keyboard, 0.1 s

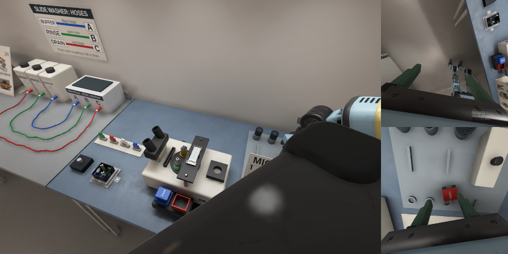R 382 560 395, 0 100 0, 100 0 -4, 60. L -445 248 15, 0 100 0, 85 -1 53, 110. Base. Head -32 44. Camera 654, 0 69 72, 100 0 0

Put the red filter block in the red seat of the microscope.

R> d4 f6 s1
